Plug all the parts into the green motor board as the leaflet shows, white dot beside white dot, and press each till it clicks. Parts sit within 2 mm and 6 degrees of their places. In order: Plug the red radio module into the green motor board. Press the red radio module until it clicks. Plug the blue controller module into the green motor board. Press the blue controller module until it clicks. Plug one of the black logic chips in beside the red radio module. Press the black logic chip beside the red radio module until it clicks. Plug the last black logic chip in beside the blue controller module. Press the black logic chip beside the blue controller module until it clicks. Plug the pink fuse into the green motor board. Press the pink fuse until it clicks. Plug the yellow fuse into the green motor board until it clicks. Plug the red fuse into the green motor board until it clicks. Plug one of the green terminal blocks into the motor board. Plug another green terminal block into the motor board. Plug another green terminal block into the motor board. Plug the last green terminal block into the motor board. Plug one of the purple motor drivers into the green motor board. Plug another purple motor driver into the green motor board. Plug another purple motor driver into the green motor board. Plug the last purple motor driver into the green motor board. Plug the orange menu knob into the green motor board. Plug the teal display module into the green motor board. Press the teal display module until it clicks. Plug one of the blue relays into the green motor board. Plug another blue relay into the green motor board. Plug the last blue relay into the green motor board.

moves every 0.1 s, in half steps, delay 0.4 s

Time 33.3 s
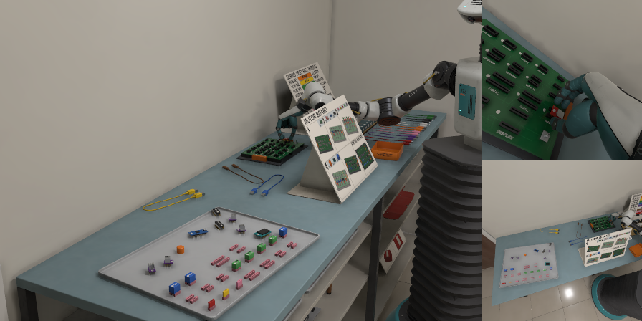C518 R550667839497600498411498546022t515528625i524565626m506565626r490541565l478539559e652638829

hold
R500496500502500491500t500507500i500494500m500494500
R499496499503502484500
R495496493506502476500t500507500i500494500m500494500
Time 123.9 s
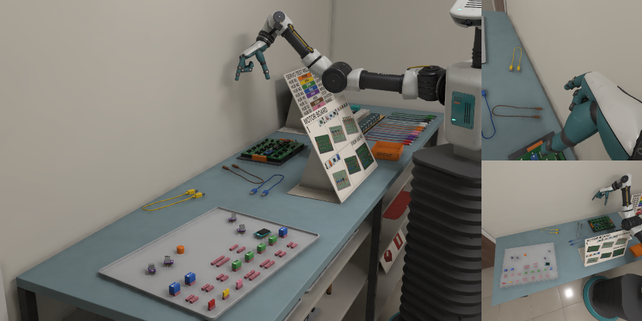C518 R506596778507595470404499473071t515488623i515606623m506543574r490540566l479539560e582594764

R507496498500500500500 B548534548
B547533547
B544530543
B539527539
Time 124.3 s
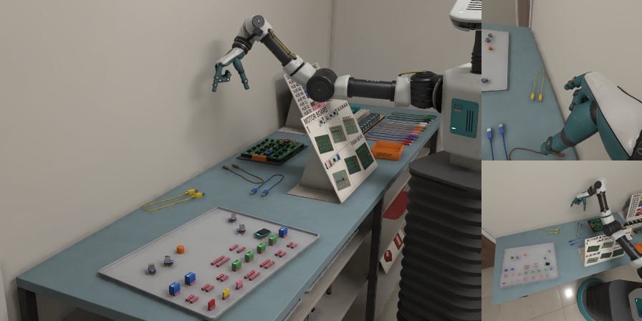C518 R486596728511595472408499460071t515488623i515606623m506543574r490540566l479539560e564594725

B534524534
B529520529
B523515522
B517511517
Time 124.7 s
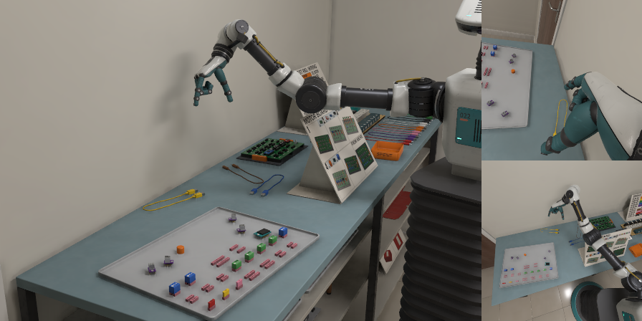C518 R475596679515595474414499448071t515488623i515606623m506543574r490540566l479539560e553594689

B510506510
hold
hold
hold
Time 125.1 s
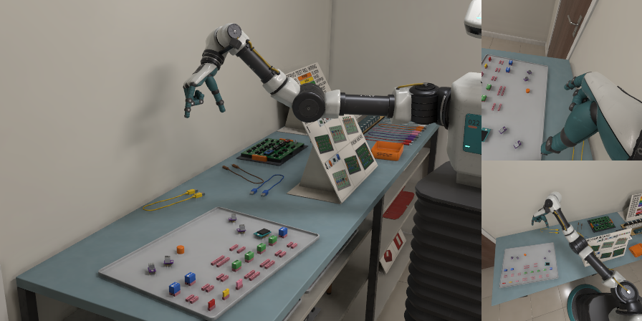C518 R472596648517595475419499441071t515488623i515606623m506543574r490540566l479539560e549594668

hold
hold
hold
hold
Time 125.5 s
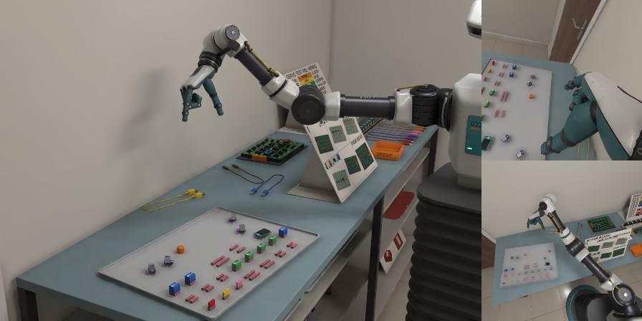C518 R472596647517595475419499441071t515488623i515606623m506543574r490540566l479539560e548594666

hold
hold
hold
hold
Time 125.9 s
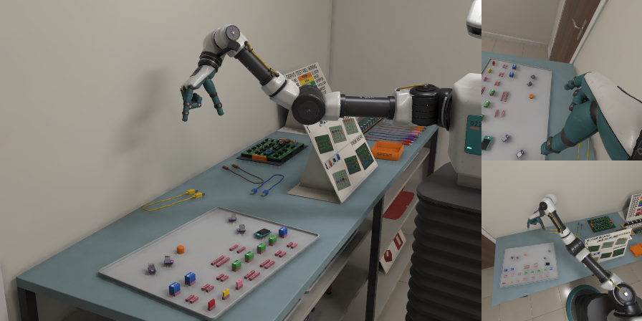C518 R471596646517595475419499441071t515488623i515606623m506543574r490540566l479539560e548594665

hold
hold
hold
hold
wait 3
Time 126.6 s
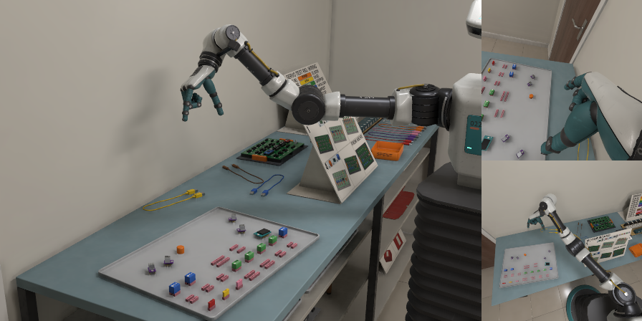C518 R472596646517595475419499441071t515488623i515606623m506543574r490540566l479539560e548594666

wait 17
R503508473506498503500t500517502i500482502
R502522445510494504500
R501538415516492506500t500515501i500484501
R502544405519490506500t500511500i500488500
R505552396520490508500t500512500i500488500
R508554396519490509500t500513500i500488500
R512558397518490510500t500511500i500488500
R515560400518490510500t500509500i500493500
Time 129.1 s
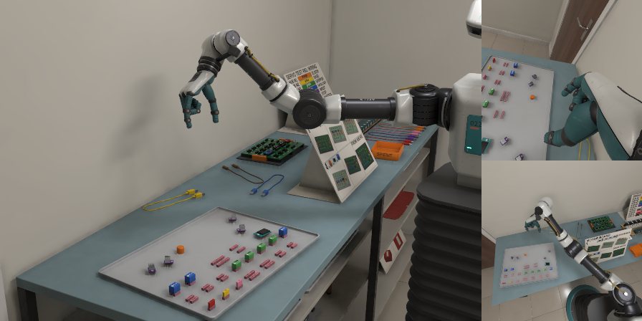C518 R471602636516597482421501438045t515505625i515587625m506543574r490540566l479539560e548598657

R519562401515490511500t500509500i500495500
R522564401515490511500t500500499i500496499
R526564402513490512500t500505498i501490498m500500498r500500498l500501499
R529564405513490512500t500502499i500498499m500501500r500500499l500501500
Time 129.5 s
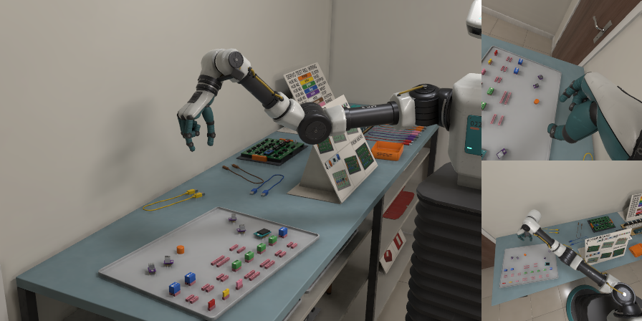C518 R472614614510599497426506433021t515520625i515571626m506543574r490540566l479539560e550606645

R534566406512490514500t500509499i500495499m500500499r500500499l500501499
R537566409512490514500t501512498i501493498m500500497r500500497l500500497
R542566409511490515500t501512498i502490498
R544566410511490515500t500497501i500503501m500500502r500500502l500499501
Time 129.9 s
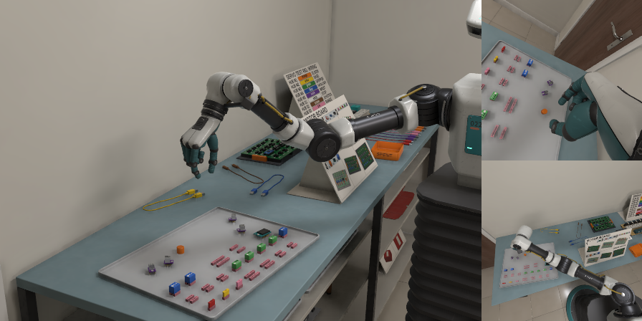C518 R475627595503600507430507429013t515526623i516563624m506543573r490540565l479539559e555616633

R547566413508490515500t499491503i498509503m500500502r500500502l500500502
R551566414506490517500m500500502r500500502
R555568418508490518500i499504501m500500501r500500501l500500501
R558568421508490518500t500499500
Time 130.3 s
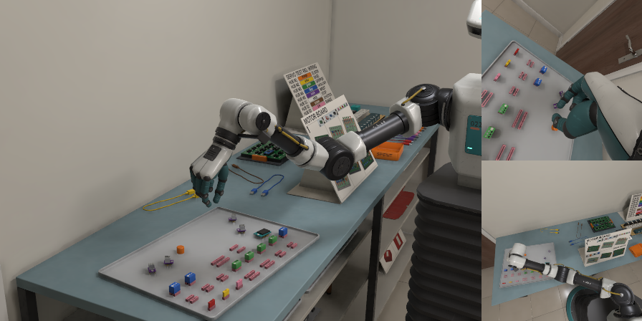C518 R481639580494599514434507425000t516537622i517557623m507543570r490540563l479539557e563626623

R555564428505490518500
R549562437504490517500
R536556457502492513500
R524546473502496507500
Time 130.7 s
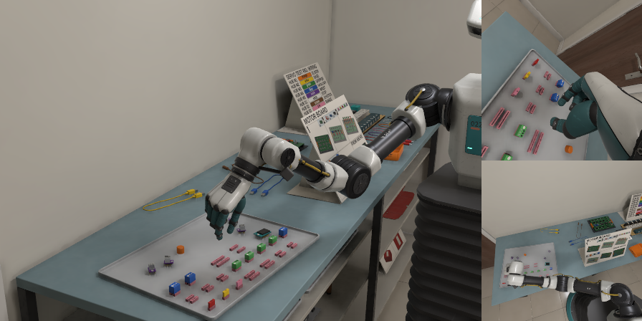C518 R490652564483597518439504421013t515527625i515566626m507543573r490540565l478539559e574635614

R512526489
hold
hold
hold
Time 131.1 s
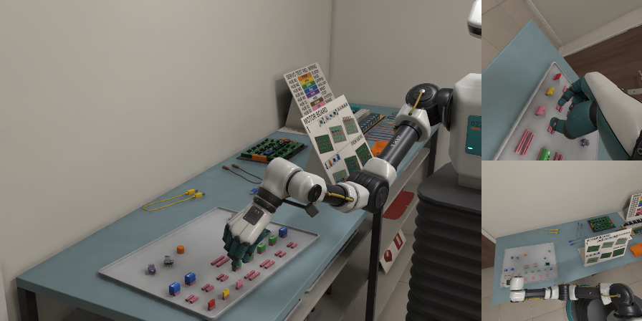C518 R497664554472594519443500418013t515527625i515566626m507543574r490540566l478539559e583642611

hold
hold
R500496500
hold
R500494500
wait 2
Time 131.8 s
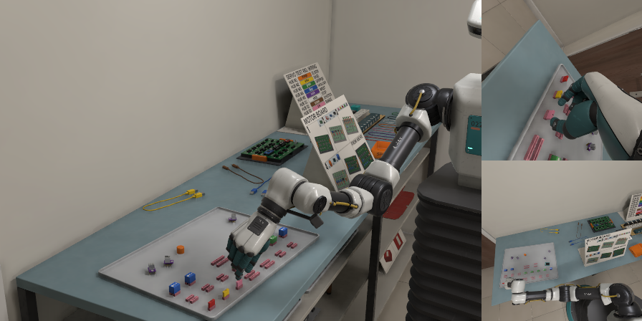C518 R498667553472594519443500418013t515527625i515566626m507543574r490540566l478539559e583642611

hold
R499510504
R496524507
R495530509
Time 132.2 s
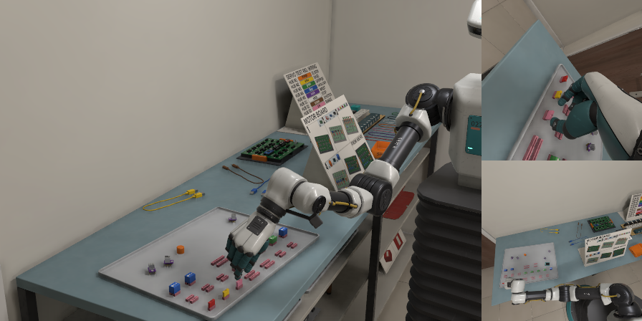C518 R497666552472594519443500418013t515527625i515566626m507543574r490540566l478539559e583642611

R495522506
R497516506
R500512503
hold
hold
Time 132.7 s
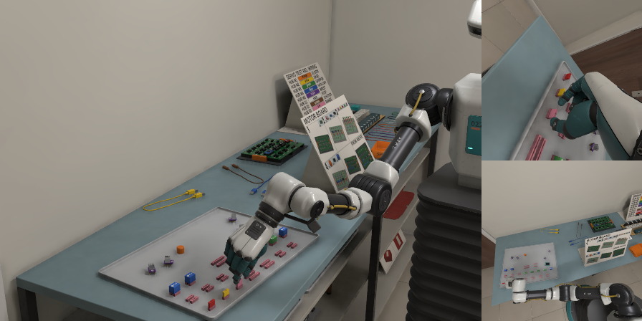C518 R496671554472594520443500418013t515527625i515566626m507543574r490540566l478539559e583643612

R503496500
hold
hold
Rt500506500i500495500
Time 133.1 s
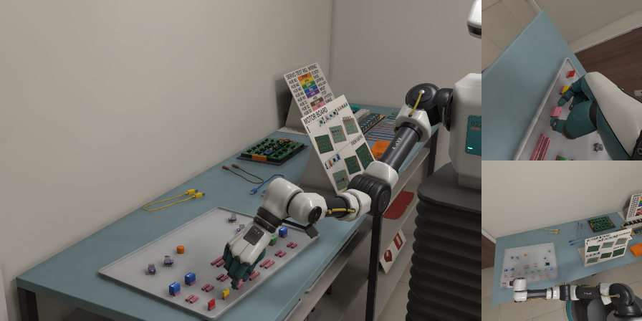C518 R496674554472594519443500418013t515527625i515566626m507543574r490540566l478539559e583644613

hold
Rt500506500i501494500
Rt500501499i500498499
Rt500505498i501494498
Rt501510497i501491497m500500497r500500497l501501498
Rt501513497i502489497
Rt501512497m500500497r500500497l501501497
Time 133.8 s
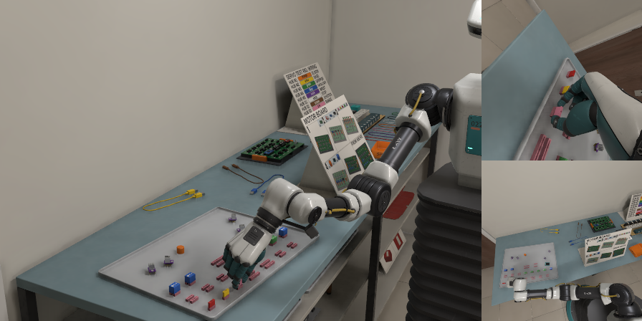C518 R496674554472594519443500418007t515531625i516563626m507543574r490540566l478539559e583644613

R501492501m500500497r500500497
R501490501m500500497r500500497l500500498
R503482500m500500497r500500497l500500498
R503476500
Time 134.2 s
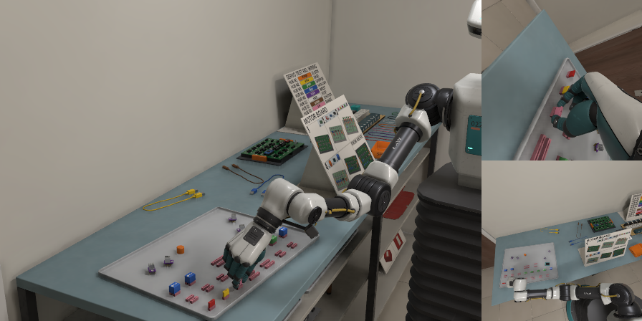C518 R496674554472594519443500418005t515532624i516561625m507543571r490540563l479540558e583644613

R499464504m500500497r500501497l500501498
R492452515503496497500
R480434531504492493500
R468416547505486488500m500500497r499501498l500501498
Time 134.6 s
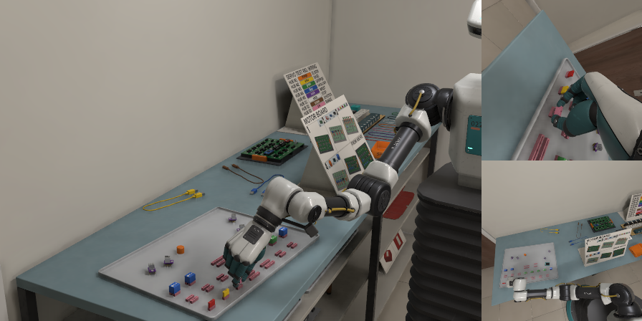C518 R495672554472594519443500418005t515532624i516562625m507544568r490540560l479540555e583643612

R460408559506482487500
R458402567505478486500
R461402573504478487500m500501499r500502499l500500499
R464400578501478487500
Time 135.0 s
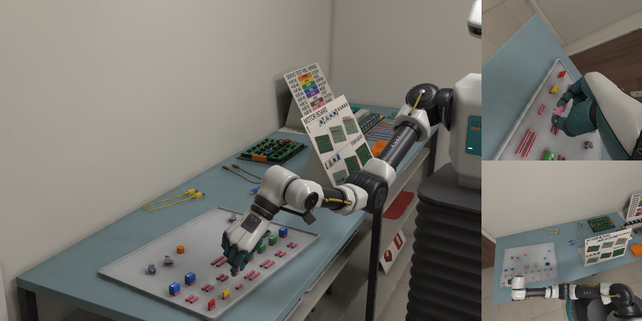C518 R493663558474594520446503416005t515532624i516562625m507544565r490541558l478541553e577638614

R468402579499480489500
R470402584498480490500
R474406585497480492500
R477410587494482492500
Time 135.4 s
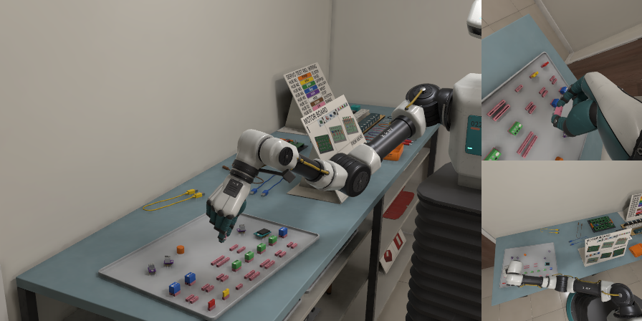C518 R485645570479596520458510410005t515532624i516562625m507544563r490542556l478542551e565626619

R479410592491484492500
R482412597490486493500
R485416600488486495500
R489420601488488495500
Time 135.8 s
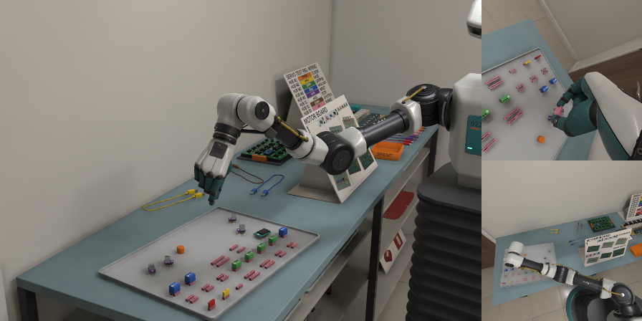C518 R479628586483597516472511405005t515532624i516562625m507545563r490543556l478542551e556613628

R493430594487492496500t502511497
R497442584487494496500
R500460562490496496500
R503478532
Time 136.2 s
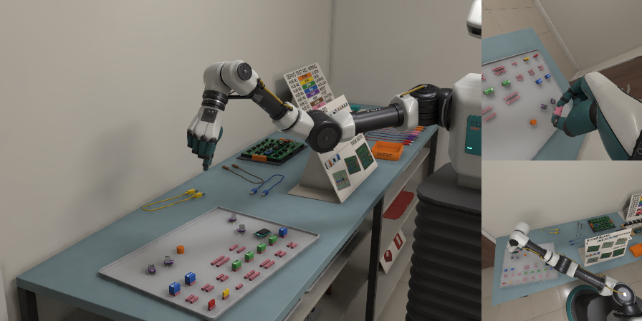C518 R475611606486599507482504402005t515532624i516562625m507545563r490543556l478542551e550600638

hold
hold
hold
hold
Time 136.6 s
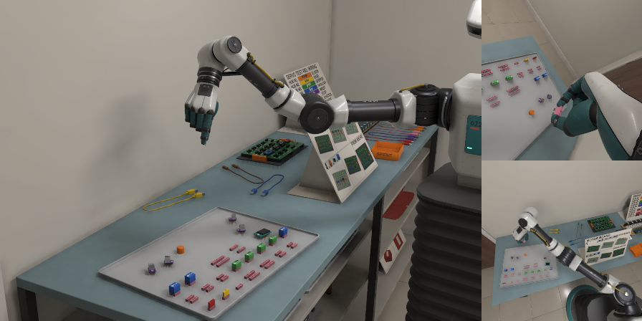C518 R474603618488599499485498401006t516532624i516562625m507545563r490543556l478542551e549593646

hold
R507498501
R507498501
hold
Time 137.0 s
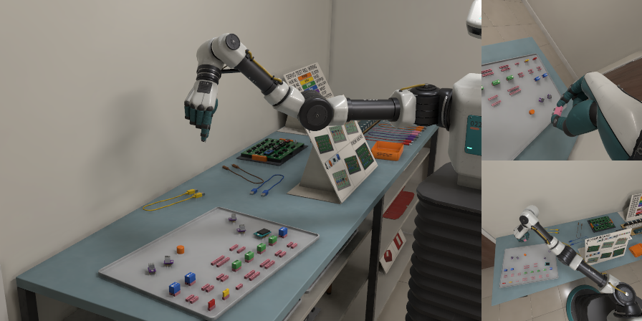C518 R474603618489599500485498401006t516532624i516562625m507545563r490543556l478542551e549593646

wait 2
B498498497
B493495492
B487492486
B482488479
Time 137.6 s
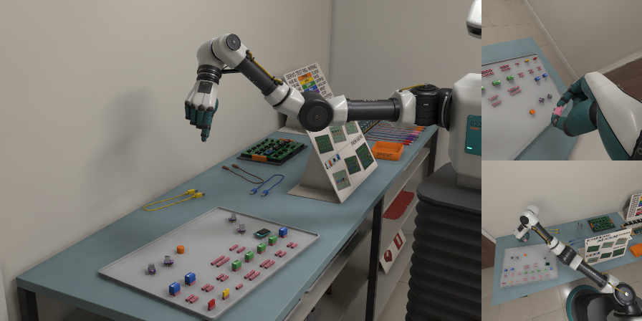C518 R474603618489599500485498401006t516532624i516562625m507545563r490543556l478542551e549594646

B477485473
B473482469
B469480464
B466477460
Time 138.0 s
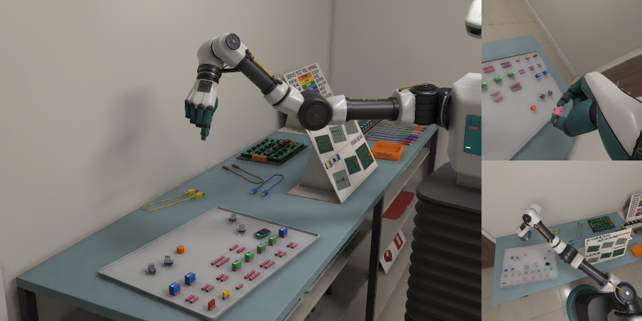C518 R474603628489599500482498402006t516532624i516562625m507545563r490543556l478542551e550594657

B462475456
B459474453
B457473450
B455472449
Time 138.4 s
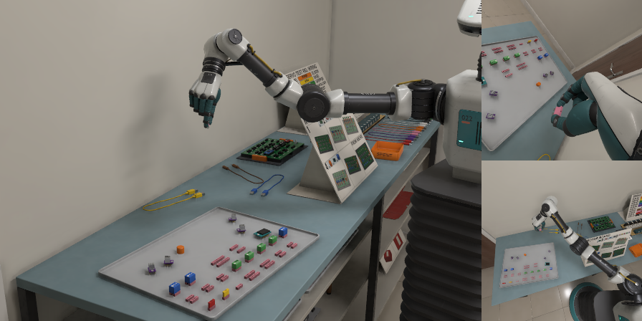C518 R475603661489599501473498404006t516532624i516562625m507545563r490543556l478542551e554594684

B455472448
B455472449
B456472449
B456472450
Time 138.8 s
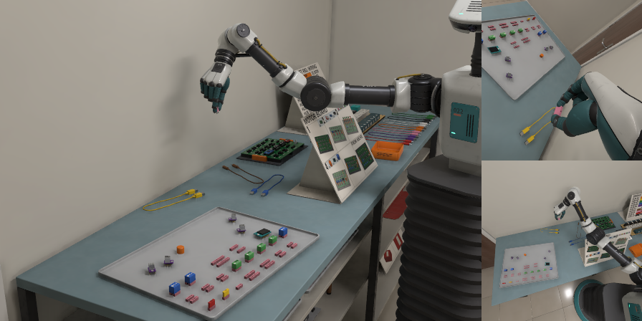C518 R483603709489599503460498408006t516532624i516562625m507545563r490543556l478542551e565594721

B460474453
B462476457
B465478459
B469480464
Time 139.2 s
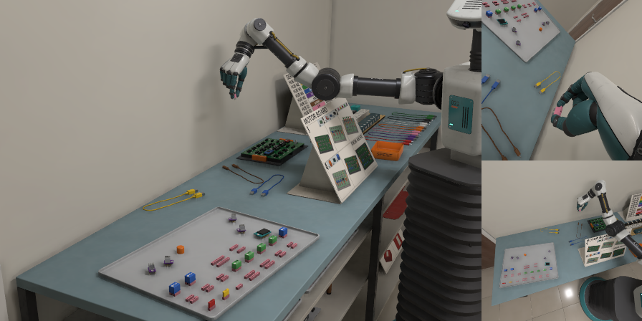C518 R499603758490599504447498415006t516532624i516562625m507545563r490543556l478542551e581594757

B473482468
B478485474
B483489480
B488492486
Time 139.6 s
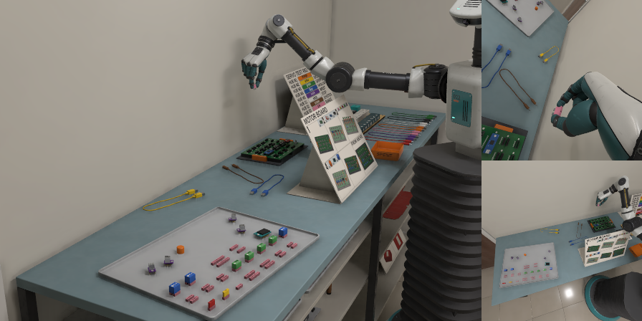C518 R520603800490599505436498424006t516532624i516562625m507545563r490543556l478542551e598594784

B493495492
hold
hold
hold
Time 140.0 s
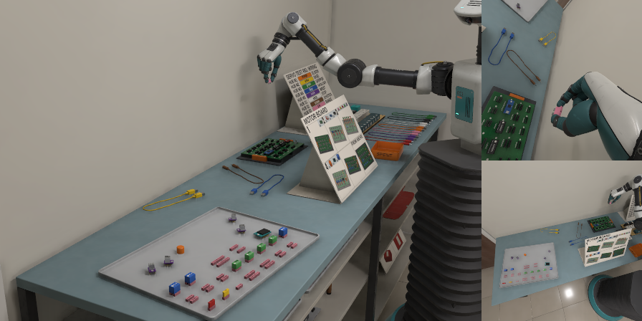C518 R532603819490599506431498428006t516532624i516562625m507545563r490543556l478542551e609594798

hold
hold
hold
hold
